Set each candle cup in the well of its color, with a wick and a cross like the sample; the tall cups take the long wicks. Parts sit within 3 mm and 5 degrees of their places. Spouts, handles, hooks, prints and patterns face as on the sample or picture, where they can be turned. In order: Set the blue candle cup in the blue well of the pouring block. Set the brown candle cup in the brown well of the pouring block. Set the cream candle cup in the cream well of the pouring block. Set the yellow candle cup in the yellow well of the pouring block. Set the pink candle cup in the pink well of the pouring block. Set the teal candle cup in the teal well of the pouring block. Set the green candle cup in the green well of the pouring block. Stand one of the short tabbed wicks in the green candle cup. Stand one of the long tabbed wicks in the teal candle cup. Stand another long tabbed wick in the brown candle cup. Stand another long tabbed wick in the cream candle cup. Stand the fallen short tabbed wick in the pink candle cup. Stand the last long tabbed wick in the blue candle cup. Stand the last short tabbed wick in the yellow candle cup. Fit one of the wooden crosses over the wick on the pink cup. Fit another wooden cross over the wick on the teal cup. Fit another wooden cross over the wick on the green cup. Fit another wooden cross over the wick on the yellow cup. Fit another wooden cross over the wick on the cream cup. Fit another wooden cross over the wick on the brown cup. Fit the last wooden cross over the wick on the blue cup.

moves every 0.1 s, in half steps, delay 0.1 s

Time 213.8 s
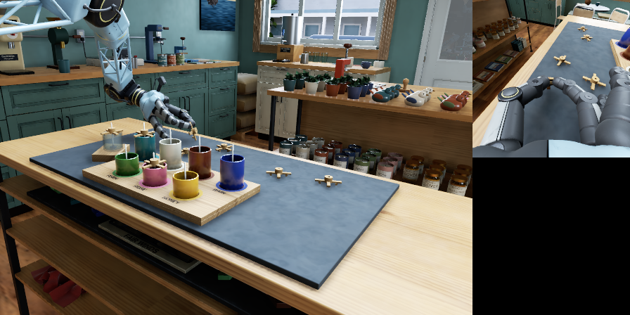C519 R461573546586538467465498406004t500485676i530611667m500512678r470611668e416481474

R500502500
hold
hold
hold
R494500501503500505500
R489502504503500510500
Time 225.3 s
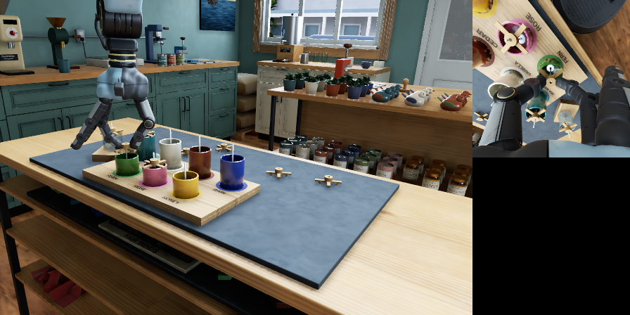C519 R434564461497600500401497488016t500479676i530606672m500518678r470605672e460412383

R499516498
R500508500500500500500
hold
hold
hold
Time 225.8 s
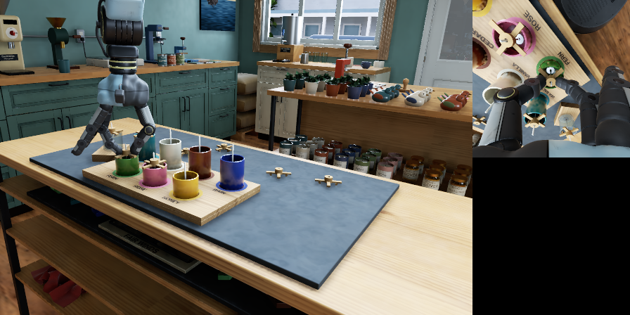C519 R434567461496600500401496488016t500479676i530606672m500518678r470605672e461414385

Rt500503499m500496499r500501499
Rt500499500i500501500m500499500r500501500
Rm500501500
Rt500499500r500502499
Rt500499500i500500501m500501500
R500496500t500498500i500500501m500502500r500501500
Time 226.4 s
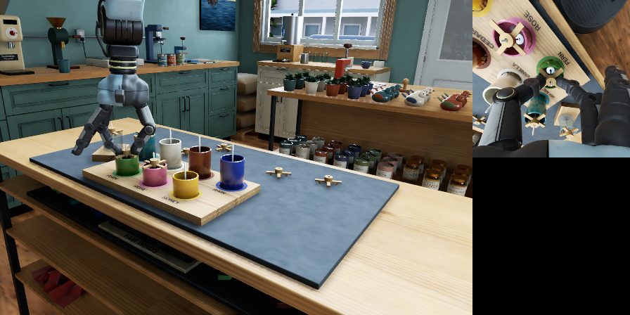C519 R434567461496600500401496488019t500477676i530606672m500519678r470605672e461414385

R499486498t500495500i500502499m500506500r500502499e500498488
R499472498t500492500i500511492m500509500r500510493
R502448499500498500500t500491500i500514490m500510500r500511492
R510428501500496500500i500513490r500507495
R534422499500494500500i500509492r500509492
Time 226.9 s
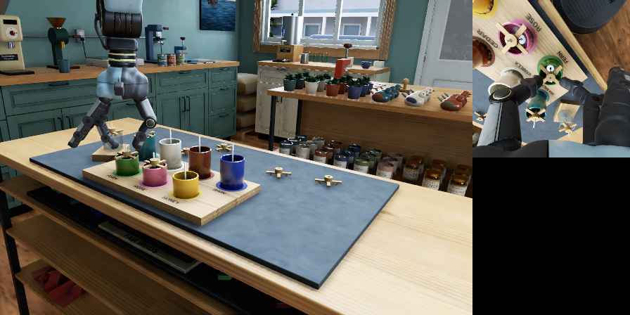C519 R434561461496600500401497488034t500471676i530613666m500527678r470613667e460411381

R564430499500492500500i500506495r500509492
R591452499498490501500r500509492
R606474500498490501500e537528452
R612492499498490501500i500503497r500507494e545538461
R615500497500490500500i500502498r500503497e544540468
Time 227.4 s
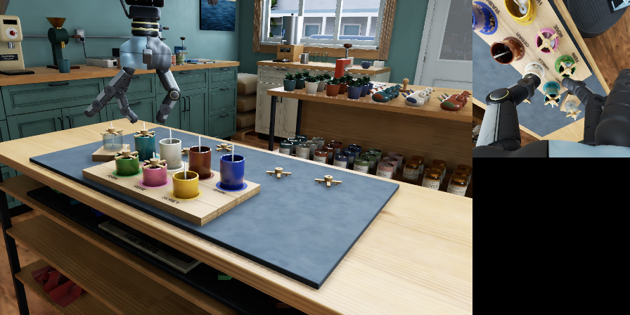C519 R450546460496600500402496480041t500467676i530623659m500531678r470619662e461410367

R614504498500490500500r500505496e541538475
R614504498499492498500i500504497r500504496e537540479
R614504498501492497500e534540483
R614502498501490497500i500502498
R614502498501490497500r500505496
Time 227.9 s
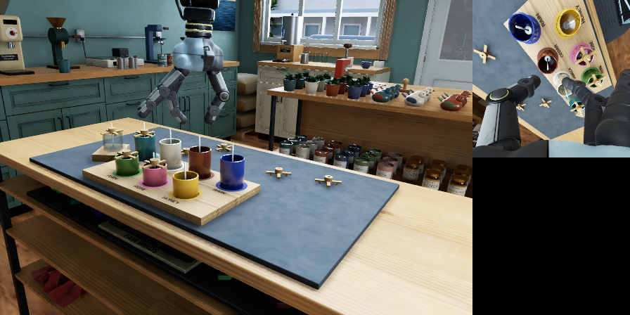C519 R480546459496600499404496472041t500467676i530624658m500531678r470621660e472421360

R613504501499490498500
R613504501499490498500r500503497
R612502499502490499500
R614502498501490497500
R614502498501492497500
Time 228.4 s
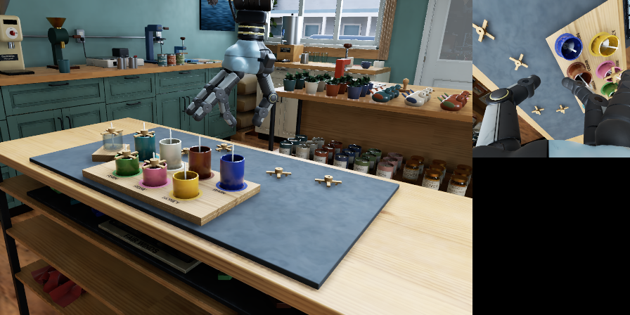C519 R509547458496600499407495463041t500467676i530625657m500531678r470625657e480432358

R613504501499492498500
R613504501499490498500
R612512499501490497500
R610522500501490497500
R601542500501490497500
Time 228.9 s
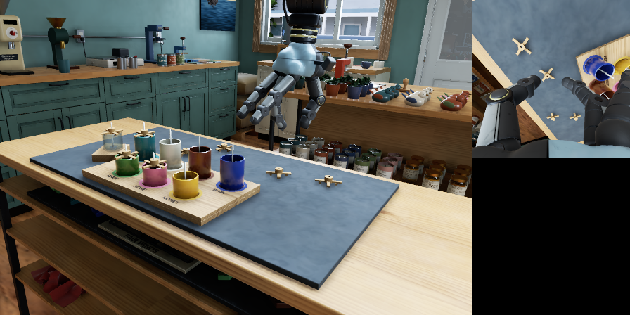C519 R538548457496600498411495456041t500467676i530625657m500531678r470625657e488445362

R589562503501490497500
R567580501501492497500
R547586501501492497500
R526580501500492496500
R511566503500494496500
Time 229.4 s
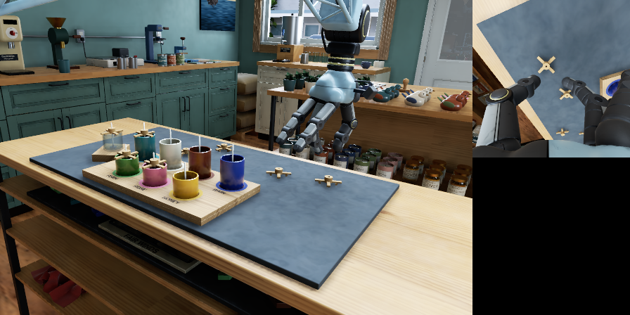C519 R558564457495600498414495448041t500467676i530625657m500531678r470625657e495464369

R503546501501496497500
R501528502
hold
R498504501
hold
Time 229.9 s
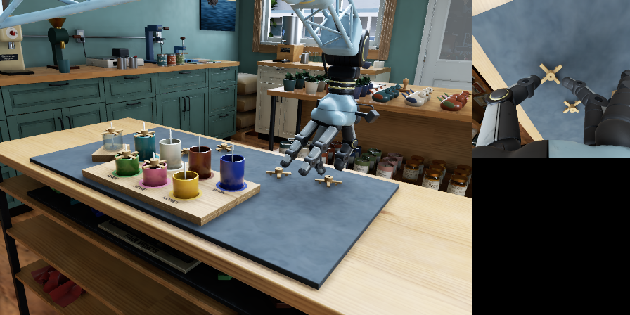C519 R560575457497600498416496445041t500467676i530625657m500531678r470625657e496470370

hold
hold
R498508501t500503500m500496500
R498516501t500507500m500492500
R500524500498502501500t500510500m500489500
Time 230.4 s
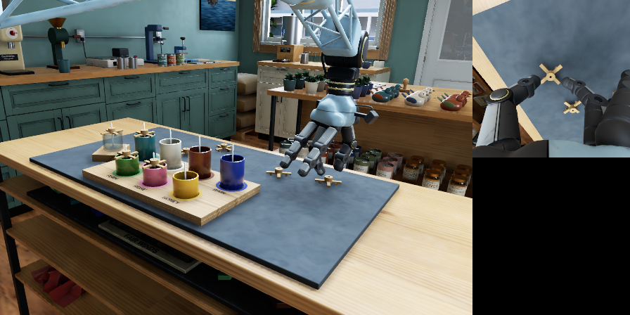C519 R560576457497600498416497446038t500468676i530625657m500530678r470625657e496470370

R500526500t500512500m500488500
R500524500t500512500m500494500
R500516500t500505500m500494499
R500508500t500500499
Rt500502499i500497503m500491497r500496503
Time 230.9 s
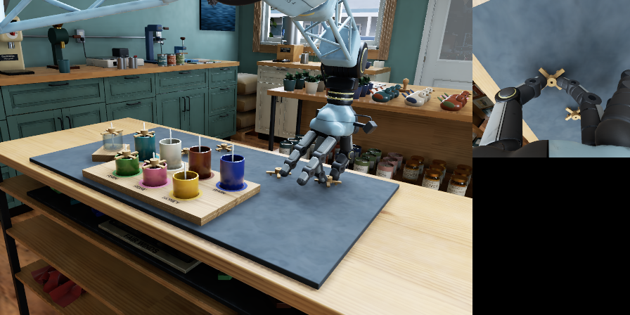C519 R560582457497600498416496446017t500480676i530625657m500520679r470625657e497473371

Rt500504498i500493506m500490496r500493506
Rt500503499i500493506m500494498r500493506
Ri500494505m500496499r500493506
Ri500495504r500492506
R499498498
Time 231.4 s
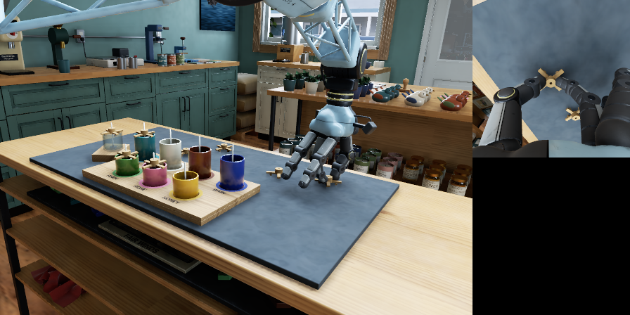C519 R560582457497600498416496446016t500479676i530617663m500518678r470617664e497474372

R499488498500498500500
R497472499500496500500e499490489
R490444499500488500500
R478424494500478500500
R454414484500472500500
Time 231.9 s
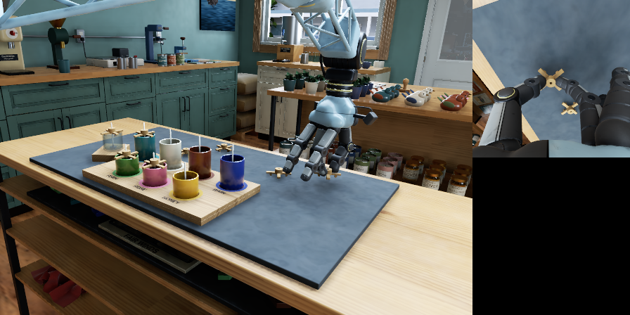C519 R559575456497600498419496441016t500479676i530615665m500518678r470612667e497471370

R432420477500468500500m500495498r500498501
R415432472501466502500i500499501m500494498r500497502
R404444469501466502500t500504498i500497502m500493497r500495503
R396458467499466503500m500492497r500494504
R392464467499466503500t500505498i500497502m500491497r500493504
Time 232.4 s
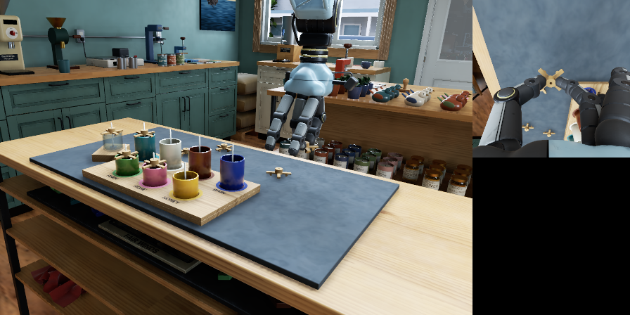C519 R539557450499600498439497421016t500479676i530613667m500518678r470608669e491453356

R389470466499468503500i500494504r500493504
R391470465499468503500i500493504r500494503
R391472465499466503500i500494504r500494503e470460448
R391472465499466503500i500495503r500495502
R391472465500466504500i500495503r500496502
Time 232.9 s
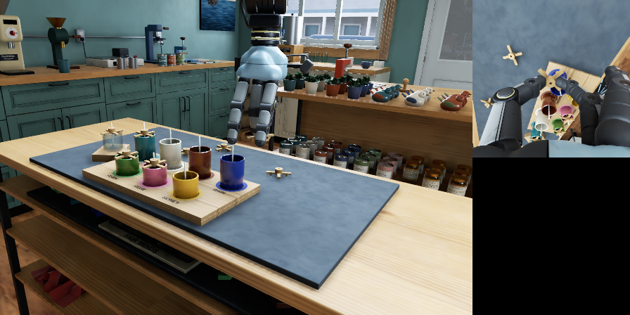C519 R512549442500600497465497406015t500479675i530605672m500517678r470599675e483438342

R392470467499466503500i500497501r500497501
R390474468499466503500
R390482468499468503500i500498501e474474462
R396500467499468503500i500496502
R406520468499470503500
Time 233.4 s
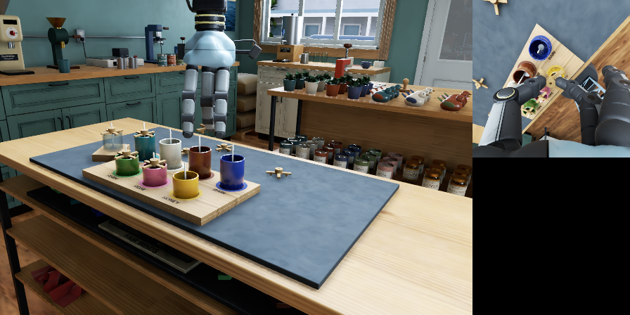C519 R484543434501600497494497400015t500479675i530601674m500517678r470595676e474428332

R431540479500474504500
R456548488500480504500i500498501m500493498
R481542495499486503500t500504499i500501499m500494498r500504499
R495528498t500502500i500505497m500496499r500508497
R497514499i500509495r500510495
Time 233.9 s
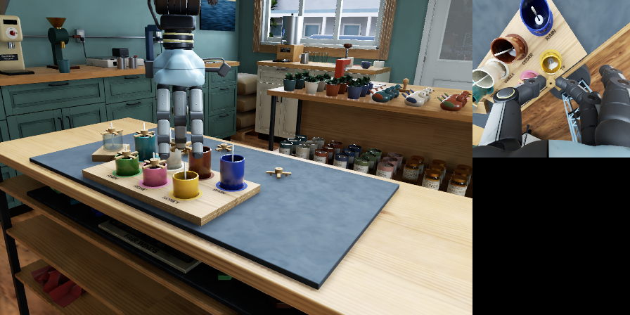C519 R471552430501600497513497401016t500479675i530597675m500517678r470597675e475430329

Rt500503499i500509495r500509495
Ri500507496r500507496
R500498500500498500500
Ri500503498r500503498
R500500500500500500500
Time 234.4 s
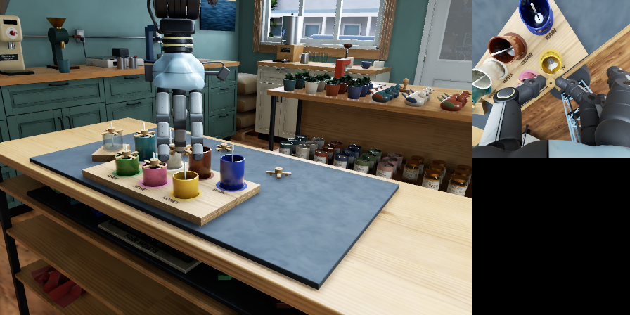C519 R471553430500600497513497401016t500478676i530608669m500518678r470608670e476431330

hold
hold
R505508502
R510518501
R514526501
R515530498500502500500
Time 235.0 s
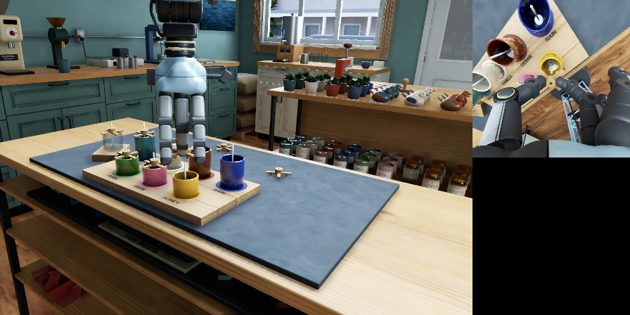C519 R472556430500600497513497401016t500478676i530609668m500518678r470610668e477432330

R511530499
R504530500
R500530500
R498530501e515522506
R500526500
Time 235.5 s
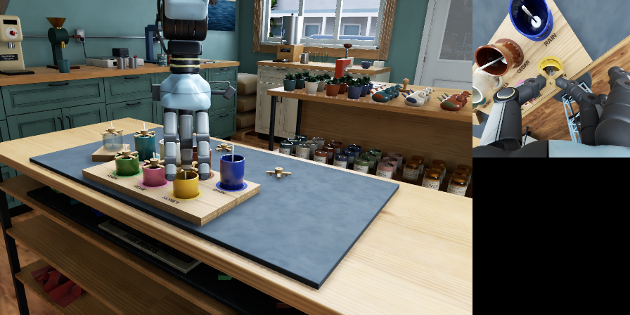C519 R474564430500600497512497401016t500478676i530609668m500518678r470610668e480436332

R500518500
hold
hold
R500500500
hold
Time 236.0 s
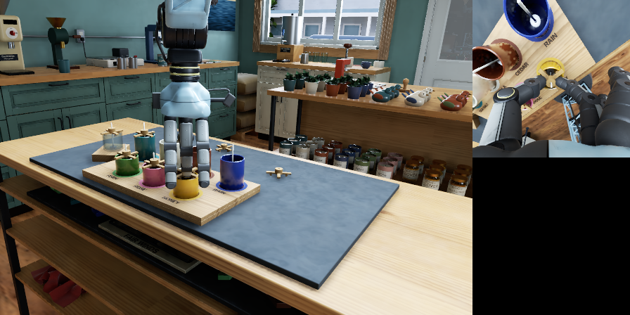C519 R474567430500600497512497401016t500479676i530609668m500518678r470610668e482439333

hold
Rt500502500i500501500m500496499
Rt500501500i500501500m500499500
R500502500t500499500i500499500m500501500
hold
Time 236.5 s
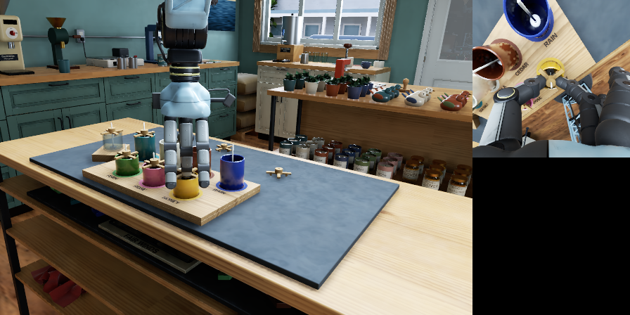C519 R474567430500600497512497401017t500478676i530611668m500518679r470610668e482439333

Rt500499500m500501500
Rt500498500
Rt500496500i500501500m500503500
Rt500491500i500506497m500507499r500505497
Rt500486500i500509494m500510499r500510493
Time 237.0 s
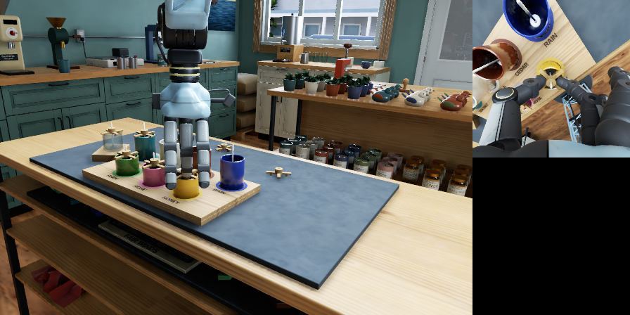C519 R474567430500600497512497401022t500476676i530610668m500521679r470610668e482439333

Rt500485500i500511492m500509500r500511492
Rt500493500i500509493m500506500r500509493
Rt500500501i500507494r500506495
Rt500503500
Rt500503500r500502498
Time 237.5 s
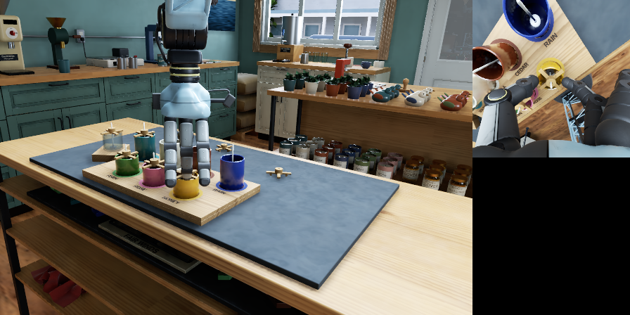C519 R474567430500600497512497401044t500464676i530623659m500531678r470623659e482439333

hold
R500498500r500501499
R500494500
R500486500
R500474500500498500500
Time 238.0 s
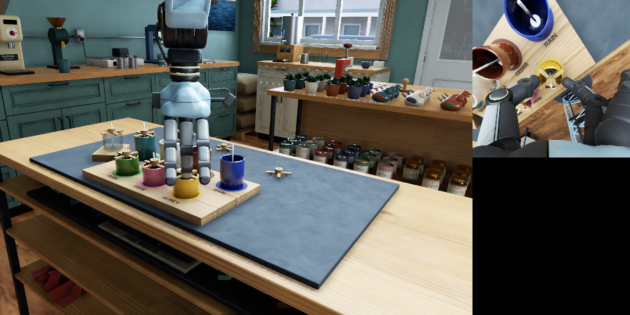C519 R474566430500600497512497401042t500466676i530624657m500531678r470625657e482439333

R501448502500492500500
R501426506500484500500
R504418528500476500500
R509426552500468500500e501494518
R515452583500462500500
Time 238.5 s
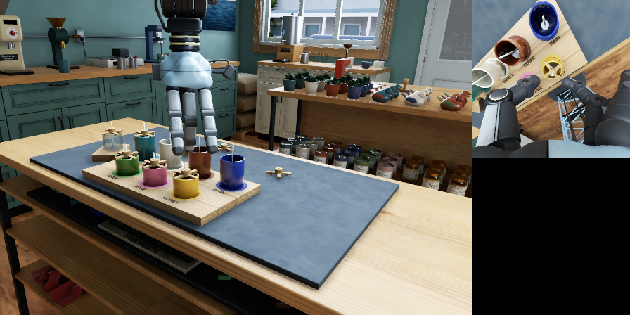C519 R475551433501600497525497403042t500466676i530624657m500531678r470625657e477432331

R518478600498460501500
R519502611498460501500
R519516611500462500500
R520524608502462499500
R520526608502460499500
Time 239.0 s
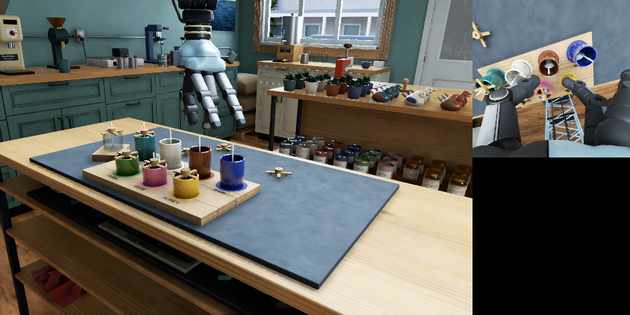C519 R480548459501600497556497417042t500466676i530624657m500531678r470625657e485440350

R520528608502460499500e526560591
R520528608502460499500
R519528607502462499500
R520526608502462499500
R518526609503462498500
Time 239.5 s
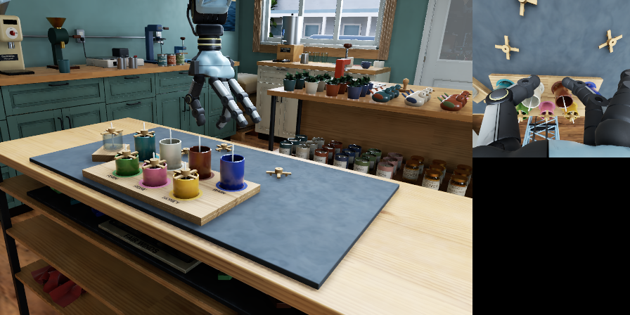C519 R485555486502600497581497442042t500466676i530624657m500531678r470625657e490454374

R520528608503460498500
R520530608502460496500
R521532606501462497500
R517540596502464499500
R515550583502466499500
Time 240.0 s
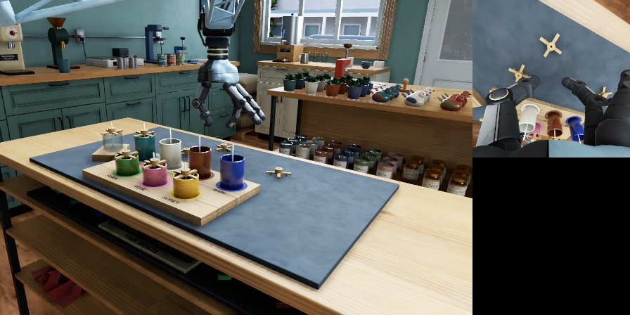C519 R490562513502600498596497473042t500466676i530624657m500531678r470625657e489468399

R511556560503470498500
R507554537502476496500
R504540516502486496500
R501526506502492499500
R501514502e503514498
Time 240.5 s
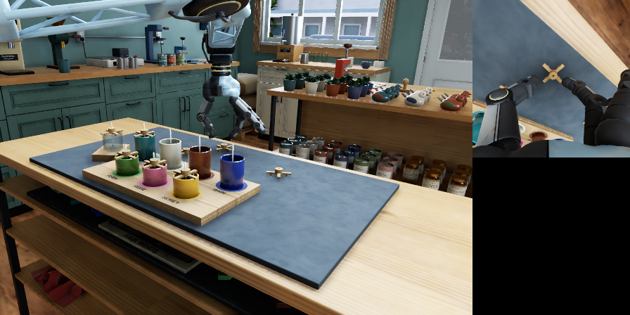C519 R492574524503600499600497493042t500466676i530624657m500531678r470625657e486479412

Re504512495
hold
hold
hold
hold
R503506498500502500500t500504500m500496500
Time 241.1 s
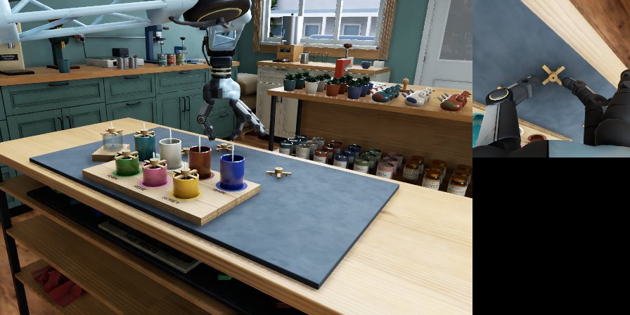C519 R492576524503600500600497494042t500466676i530624657m500531678r470625657e487481412

R507514496t500507500m500493500
R509524495t500510500m500490500
R505528497t500511500m500489500
R502526499t500512500m500489500
R500518500t500503499i500499501m500495498r500499501
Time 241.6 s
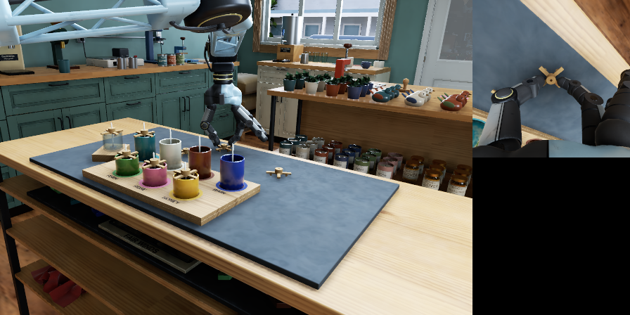C519 R494580524503600500600497493021t500477676i530624657m500520678r470625657e487484412

Rt500501500i500501500m500499500r500500499
Rt500502499i500499501m500494498r500499501
Rt500506498i500493506m500490497r500494505
Ri500490508r500493506
Rt500506498i500491507r500493506
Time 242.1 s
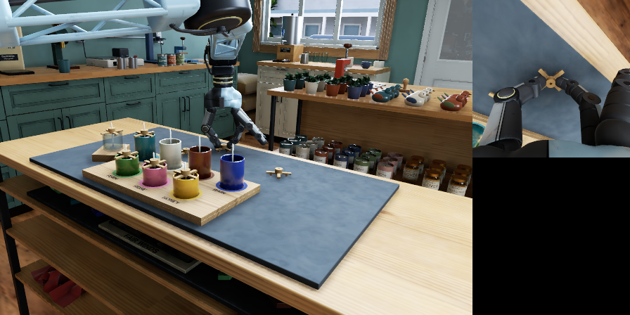C519 R494582524503600500600497493015t500479676i530619662m500517678r470621660e487485412

Rt500504499m500494498r500492506
R500498500t500503499i500502499m500496499r500492506
R500488500i500505496r500495503
R498474497i500506496r500497502
R491450484502498499500
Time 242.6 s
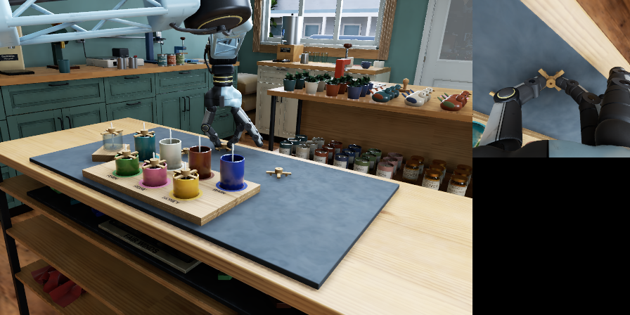C519 R494581524503600500600497493016t500479676i530612667m500518678r470611668e487484412

R481432470500496500500i500499500
R466428448500492500500i500499500
R453434430500492500500
R446444416498492501500t500504499i500496503m500494498r500499501
R444450412498492501500i500493504m500493498r500497501
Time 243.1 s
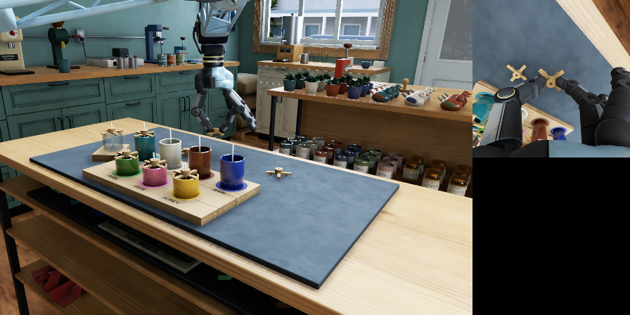C519 R486565512504600501600496498016t500479676i530613666m500518678r470610668e489472401

R444456412498492501500t500505498i500492505m500492497r500497502e510456423
R443456411498492501500t500506498i500493504r500496502
R442454409498492504500i500492504m500491497r500493504
R441454412498492504500i500492504r500493504
R445456414497492502500i500493504r500493504
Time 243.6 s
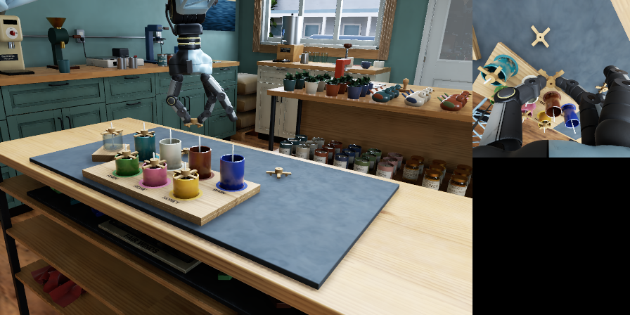C519 R471553489505600501600495505015t500479676i530602673m500517678r470604672e491458381

R448460419498492501500i500495503r500494503e495464434
R453470430499492503500
R464484445
R478498464i500499500r500497501
R487508482497498502500t500505498m500493497r500498501
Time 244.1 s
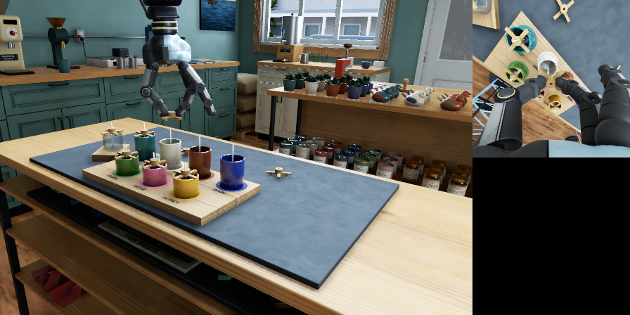C519 R460545472504600502599495511015t500479676i530596676m500517678r470597675e489449365

R496508493t500503499i500504498m500496498r500503498
Ri500509496r500508496
Ri500511494r500511494
Rt500502499i500509495r500509495
Ri500507496r500507496
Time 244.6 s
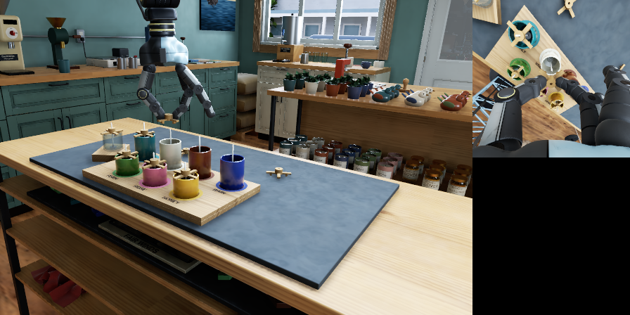C519 R459546471504600500599496512015t500479676i530604672m500518678r470604672e489449364

hold
hold
R500510504
R499520510500498500500
R499528514500496500500
R501532513
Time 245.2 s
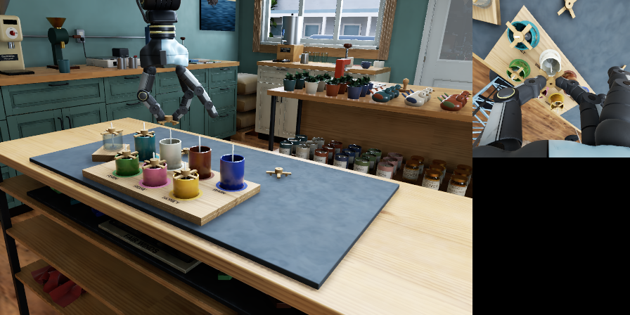C519 R459548471504600500599496513016t500479675i530609669m500518678r470609669e490450365

R499532507502498499500
R499532503
R500530500
R500530500
R500526500
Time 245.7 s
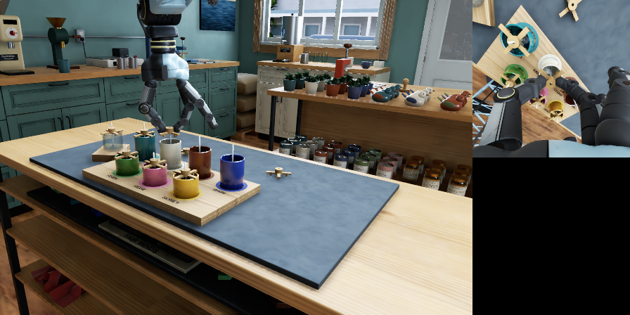C519 R459556473504600501599496514016t500479675i530609669m500518678r470609669e491454368

R500518500
R498508501
hold
R499500498
hold
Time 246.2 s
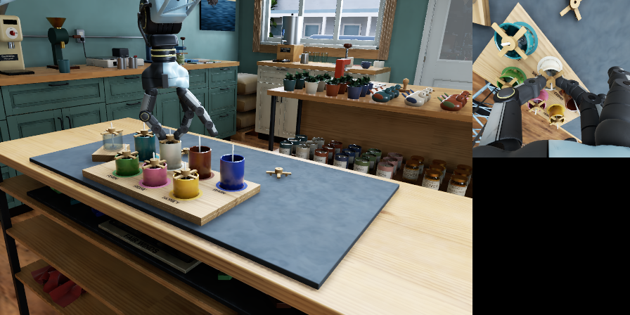C519 R459561473504600501599496514016t500479675i530609669m500518678r470609669e492456369

Ri500501499m500497499r500501499
Rt500501500i500501500m500499500r500501500
R500502500t500499500i500500501m500501500r500499500
Ri500499501r500499501
R500500500t500499500i500500499m500501500e503508501
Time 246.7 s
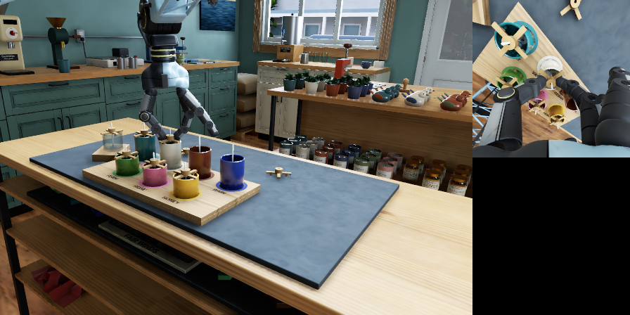C519 R459561473504600501599496514017t500479676i530611668m500519678r470610668e492456369

Rt500498500i500503498m500501500
R500496500t500496500i500502498m500503500
R500486500t500491500i500508494m500507500r500505496
R498472501t500489500i500509493m500510500r500510493
R501456502t500492500i500511492m500509500r500512491
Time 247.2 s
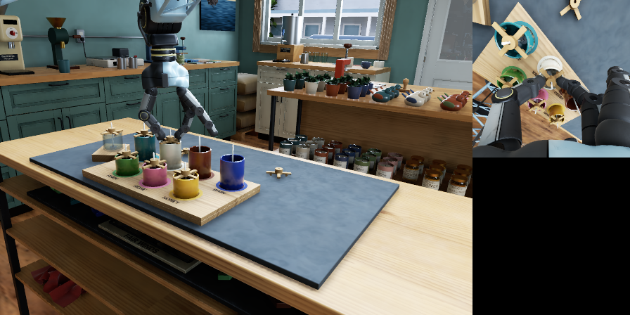C519 R459560473504600501599496514024t500475676i530610669m500522678r470610669e492457369

R501448506500502500500i500509492r500510492
R504462523i500507494r500506495
R507486544498504501500r500504497
R512518569498506501500r500502498
R512540587500508500500i500501499e502542584
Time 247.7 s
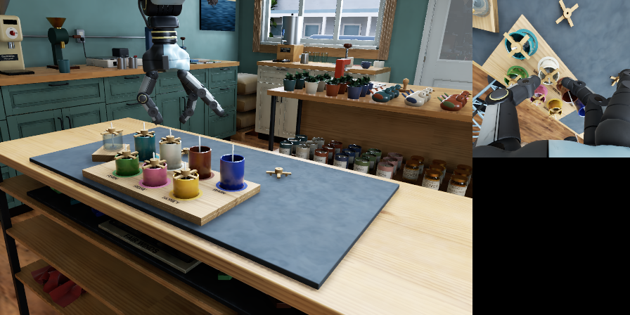C519 R460551478504600501599496513041t500467676i530624658m500531678r470624658e490452371

R513552596500508500500r500501499
R513558596500508500500
R514560591502508499500r500505496
R511562581502508499500
R509560561502508499500r500502498
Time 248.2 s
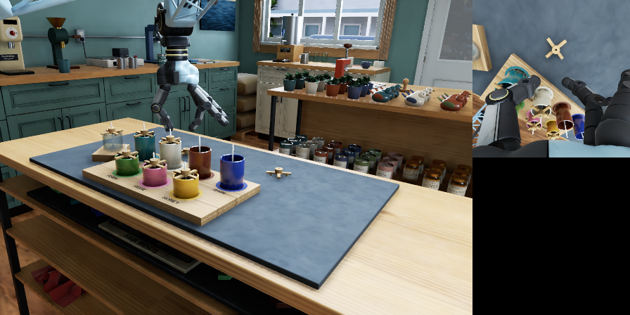C519 R463563500503600499600497506041t500467676i530625657m500531678r470623659e490464393

R505554541
R503540521503504498500
R501526506
R501512502
hold
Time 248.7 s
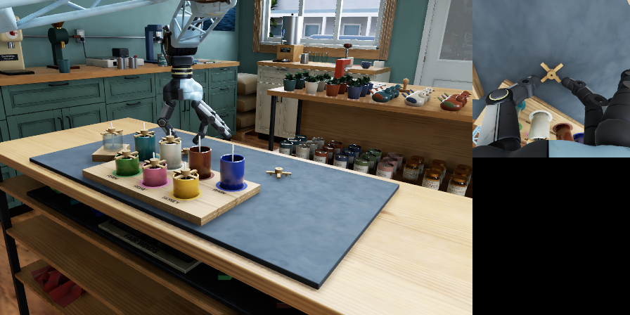C519 R465575510503600500600497501041t500467676i530625657m500531678r470625657e488472403

hold
hold
hold
R500508500t500503500m500496500
R501516502t500506500m500493500
R504524502t500510500m500490500
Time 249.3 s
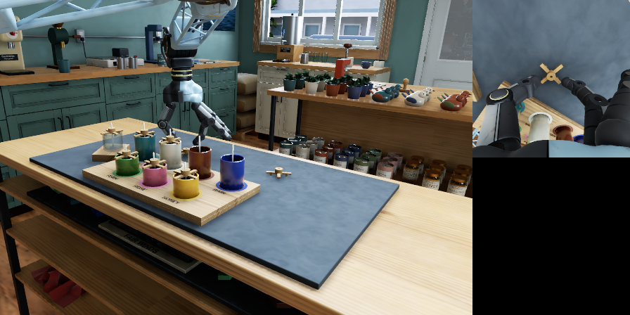C519 R465577510503600500600497501038t500468676i530625657m500529678r470625657e488472403

R503526501t500511500m500489500e504520502
R502524499t500511500m500489500e504520502
R500518500t500504500m500494500
Rt500499500m500498499
Rt500502499i500498502m500494497r500498502
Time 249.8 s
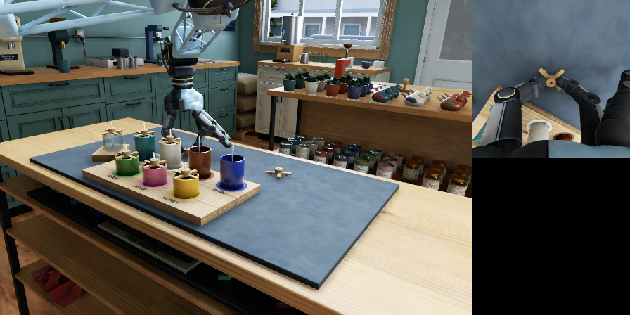C519 R465582511503600500600497501017t500479676i530625657m500519679r470625657e489476404

Rt500504498i500493506m500492496r500493506
Rt500505498m500493497
Ri500492506m500495499r500493506
Rt500503499i500492506m500497499r500492506
R500498500i500492506m500496499r500495504
